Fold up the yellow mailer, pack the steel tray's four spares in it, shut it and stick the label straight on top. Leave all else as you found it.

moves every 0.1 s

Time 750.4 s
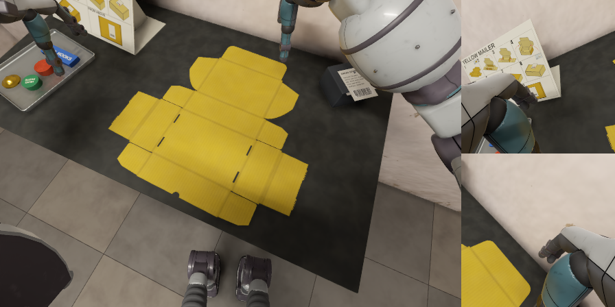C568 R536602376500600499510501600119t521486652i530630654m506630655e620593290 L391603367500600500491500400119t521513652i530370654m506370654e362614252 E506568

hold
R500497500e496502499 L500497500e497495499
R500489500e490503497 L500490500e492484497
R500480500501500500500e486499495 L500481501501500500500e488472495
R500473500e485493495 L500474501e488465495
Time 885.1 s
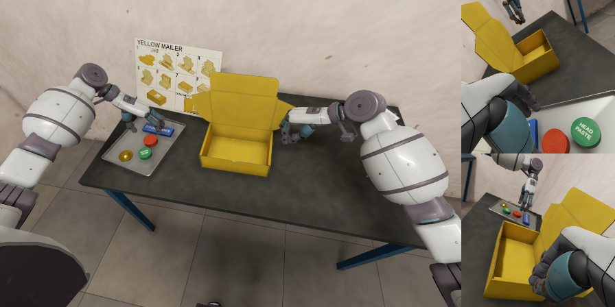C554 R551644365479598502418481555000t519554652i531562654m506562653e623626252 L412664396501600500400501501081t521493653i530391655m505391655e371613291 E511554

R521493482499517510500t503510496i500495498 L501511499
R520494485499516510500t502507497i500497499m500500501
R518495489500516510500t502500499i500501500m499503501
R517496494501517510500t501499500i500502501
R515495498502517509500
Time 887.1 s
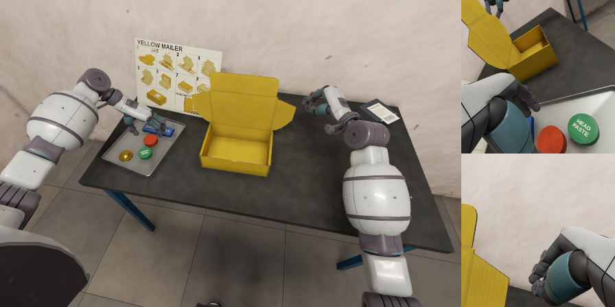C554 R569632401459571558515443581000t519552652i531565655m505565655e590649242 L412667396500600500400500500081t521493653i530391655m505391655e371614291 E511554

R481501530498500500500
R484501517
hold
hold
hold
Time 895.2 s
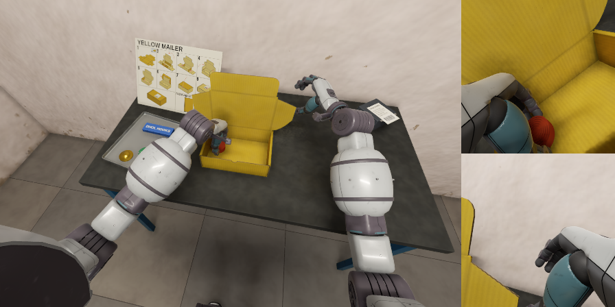C554 R564633409459572556515445582072t521511653i530604655m506605654e585648250 L487677386500600499472499404050t521480653i530409655m505408654e407645275 E511554

L500515500
hold
L499501500
hold
Lt501490499i499505499m501503500
Lt500497500i500502500m500501500
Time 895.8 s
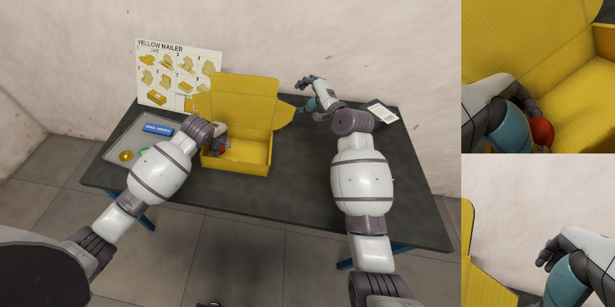C554 R564633409459572556515445582072t521511653i530604655m506605654e585648251 L487679386500600500472500404051t521480653i530409654m506408654e407646273 E511554

Lt500501500i500499500m500499500
hold
Lt500501500i500499500m500499500
Lt500501500i500499500m500499500
Lt500503500i500497500m500497500
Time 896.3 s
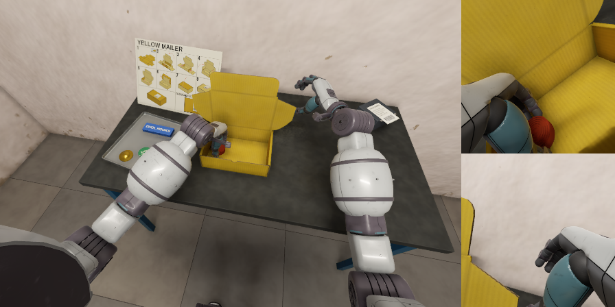C554 R564633409459572556515445582072t521511653i530604655m506605654e585648251 L487679386500600500472500404055t521482654i530407655m505407654e407646273 E511554

Lt500505500i500493500m500492500
Lt500503500m500493500
Lt500500499m500494500
L500497500t500499500
L500480498t500499500
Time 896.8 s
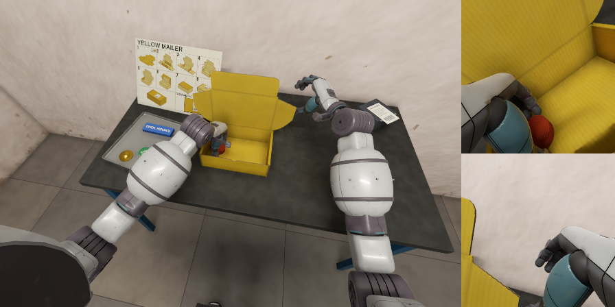C554 R564633409459572556515445582072t521511653i530604655m506605654e585648251 L487679386500600500472500404064t521484653i530401655m505399654e407646274 E511554

L499461495m501500500
L498450493m500501500
L496451493m500502500
L488453497
L481459500
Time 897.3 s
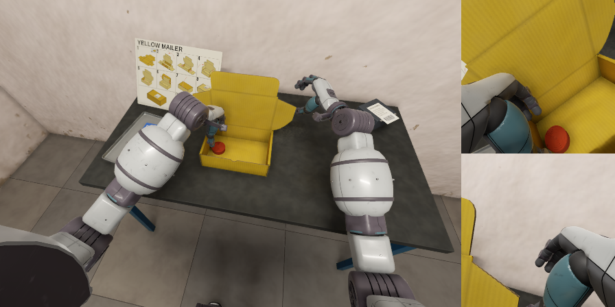C554 R564633409459572556515445582072t521511653i530604655m506605654e585648251 L483654383500600501472501404064t521484653i530400655m506400654e404643279 E511554

L485475500
L494491500
hold
hold
hold
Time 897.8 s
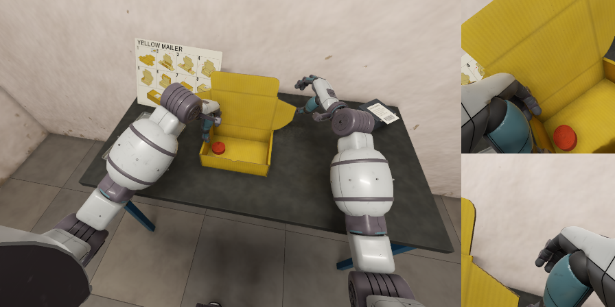C554 R564633409459572556515445582072t521511653i530604655m506605654e585648251 L480649383500600500472500404064t521484653i530400655m506400654e402641281 E511554

L500500500
hold
L500499500
hold
hold
hold
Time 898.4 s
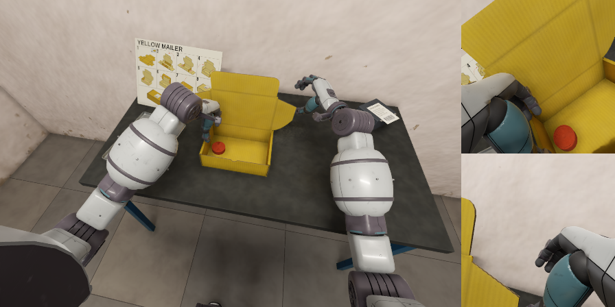C554 R564633409459572556515445582072t521511653i530604655m506605654e585648251 L480649383500600500472500404064t521484653i530400655m506400654e402641281 E511554

L479494504t500503500i500496500m500496500
L457488509t500504500i500495500
L444485512i500496500m500496500
L445487513
L446489515
